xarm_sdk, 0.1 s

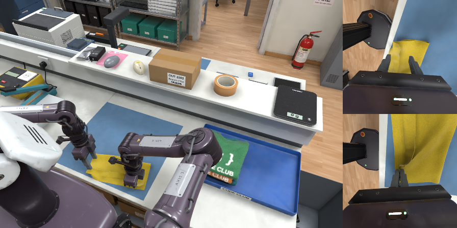R 378 37 24, -2 8 -100, 98 22 0, 2. L 375 246 74, -7 -17 -98, 95 28 -12, 50. Base. Camera -15 -320 975, 64 28 -72, 40 -92 -1
right.set_servo_cartesian([378.1, 37.4, 23.7, -180.0, -5.0, 102.8])
right.set_gripper_position(15)
left.set_servo_cartesian([374.8, 246.3, 74.0, -173.3, 8.4, 107.6])
left.set_gripper_position(389)
base.move(0.0, 0.0, 0.0)

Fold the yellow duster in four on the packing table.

right.set_servo_cartesian([378.1, 37.4, 23.6, -179.9, -5.0, 102.8])
right.set_gripper_position(0)
left.set_servo_cartesian([373.4, 246.5, 67.8, -165.6, 6.9, 108.1])
left.set_gripper_position(358)
